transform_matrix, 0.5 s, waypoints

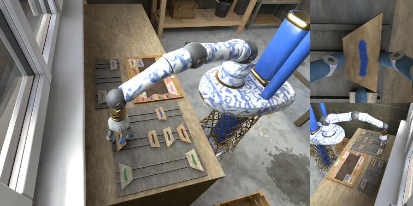R 679 164 36, 0 0 -100, 87 -49 0, 56, tips 0 -32 147, 29 17 147, -37 21 146. Base. Camera 702 604 781, -23 -61 -76, -96 25 10
matrix: 0.490 0.872 0.003 0.679 0.872 -0.490 0.004 0.164 0.005 0.000 -1.000 0.036; gripper: 0.056; thumb: 0.000 -0.032 0.147; index: 0.029 0.017 0.147; middle: -0.037 0.021 0.146
base: 0.000 0.000 0.000

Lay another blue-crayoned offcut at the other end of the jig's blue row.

matrix: 0.490 0.872 0.003 0.679 0.872 -0.490 0.007 0.163 0.007 -0.001 -1.000 0.037; gripper: 0.053; thumb: 0.000 -0.030 0.147; index: 0.027 0.014 0.147
base: 0.000 -0.108 0.000
